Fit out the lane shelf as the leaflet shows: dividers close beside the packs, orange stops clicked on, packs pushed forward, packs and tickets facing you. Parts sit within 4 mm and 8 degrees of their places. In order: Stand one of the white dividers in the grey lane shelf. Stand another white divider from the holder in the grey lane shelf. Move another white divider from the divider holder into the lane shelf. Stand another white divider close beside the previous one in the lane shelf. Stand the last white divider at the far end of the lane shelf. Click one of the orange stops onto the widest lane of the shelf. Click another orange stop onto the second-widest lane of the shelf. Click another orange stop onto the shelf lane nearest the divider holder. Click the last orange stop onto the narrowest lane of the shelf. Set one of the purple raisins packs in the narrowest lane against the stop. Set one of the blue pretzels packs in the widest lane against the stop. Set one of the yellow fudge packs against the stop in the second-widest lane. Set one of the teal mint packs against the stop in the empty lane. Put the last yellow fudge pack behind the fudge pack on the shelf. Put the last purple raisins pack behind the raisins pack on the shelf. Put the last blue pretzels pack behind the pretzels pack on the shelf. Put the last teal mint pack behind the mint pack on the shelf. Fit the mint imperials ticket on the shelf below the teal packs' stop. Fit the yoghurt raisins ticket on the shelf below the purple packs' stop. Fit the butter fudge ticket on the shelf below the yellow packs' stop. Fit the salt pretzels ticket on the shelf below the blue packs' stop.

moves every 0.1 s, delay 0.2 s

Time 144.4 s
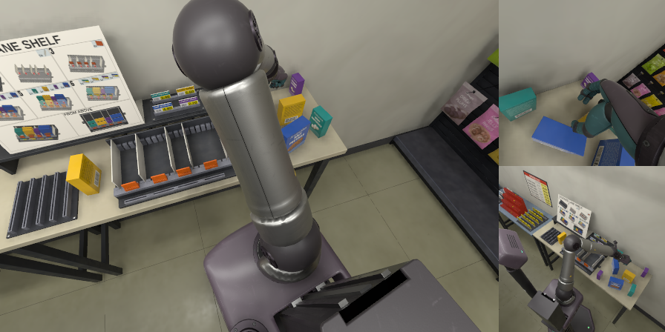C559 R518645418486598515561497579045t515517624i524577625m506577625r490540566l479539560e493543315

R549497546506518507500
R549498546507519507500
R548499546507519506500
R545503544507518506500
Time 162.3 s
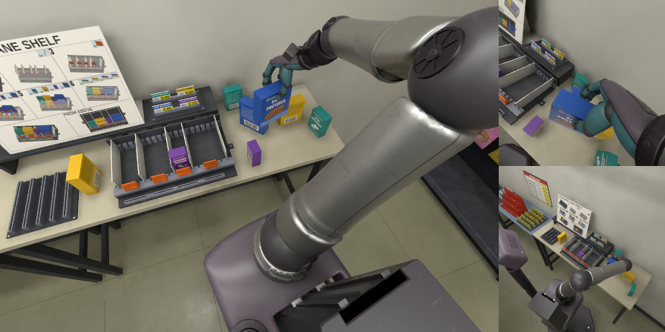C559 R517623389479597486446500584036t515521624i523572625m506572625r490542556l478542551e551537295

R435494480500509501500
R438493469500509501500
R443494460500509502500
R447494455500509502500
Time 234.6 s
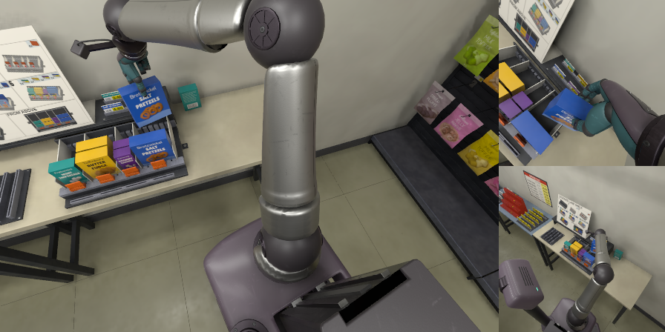C559 R422619385502599488445512582036t515521624i524573625m506573625r490543556l478542551e512543324

R497495492
R499497496500505500500
hold
hold
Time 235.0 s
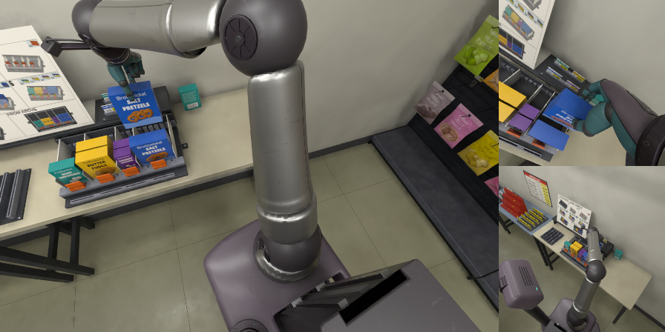C559 R418616380499599486467513594036t515521624i524573625m506573625r490543556l478542551e506541318

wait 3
R502499500
hold
hold
R501509499499500500500
R500519499498500499500
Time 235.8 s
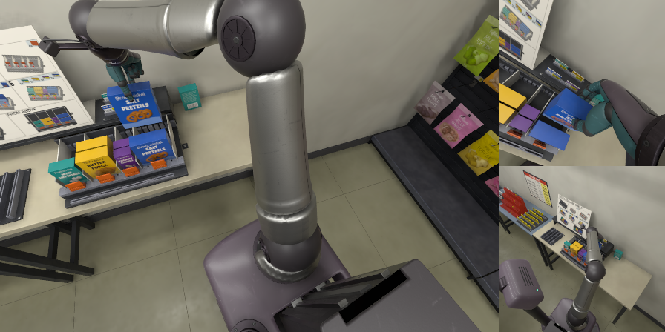C559 R418616380499599487468512594036t515521624i524573625m506573625r490543556l478542551e505541318

R500533499
R501539499
R502537499
R503529499
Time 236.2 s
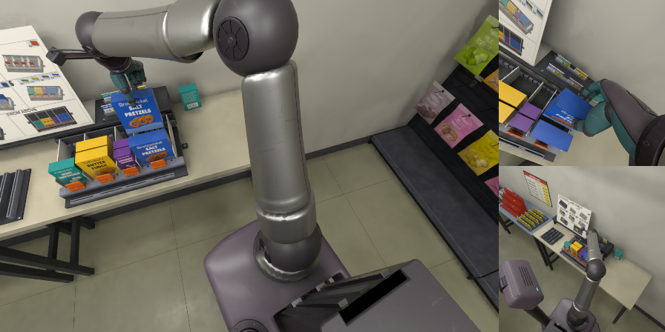C559 R418624379500599485468514594036t515521624i524573625m506573625r490543556l478542551e504542320

R504517500
R505509500
R504506500
R502509499
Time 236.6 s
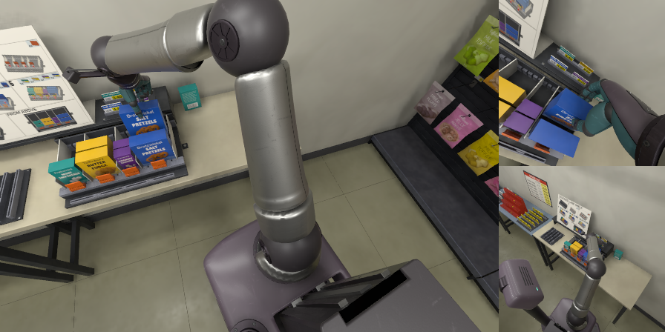C559 R419633379500599485468515594036t515521624i524573625m506573625r490543556l478542551e502544322

R499515497501500498500t501527492
R498522496501500497500e489508507
R498527495501500496500e487509509
R498529495501500497500
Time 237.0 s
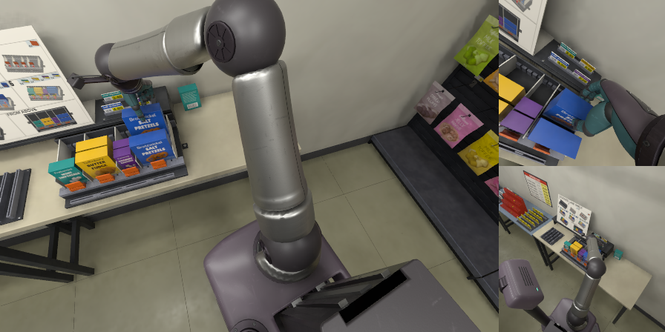C559 R419638379501599485469514594036t515521624i524572625m506573625r490543556l478542551e501545322

R500526496
R500519497
R502511498
hold
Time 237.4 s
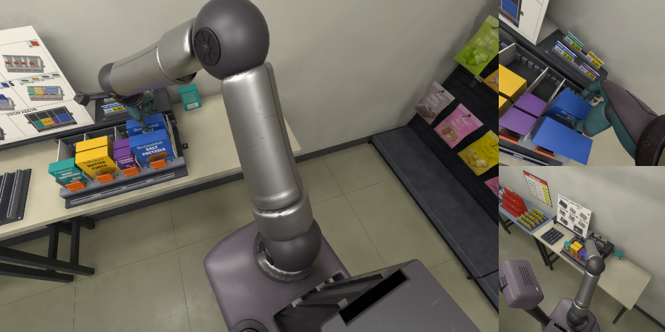C559 R418648378505599486469515594036t514521624i524572625m506573625r490543556l478542551e496548325

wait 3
Rt501514497i499493499m500493498
Rt500501500i500499500m500499500
Rt500498500i500502500m500502500
Rt500498500i500503500m500503500
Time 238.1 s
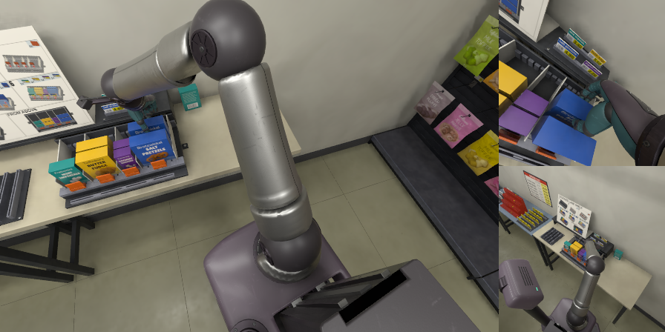C559 R418649377504599486469514594037t514521624i524573625m506573625r490543556l478542551e495548325

hold
hold
R501498500t500497500m500502500
R500496501
R500493501t500497500
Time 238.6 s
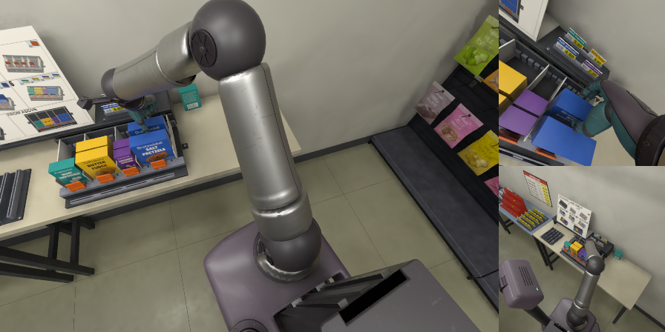C559 R418650377505599486469515594042t514518624i524576625m506576625r490543556l478542551e495548325

R501491500t500498500
R502490499
R502491498
R502493497
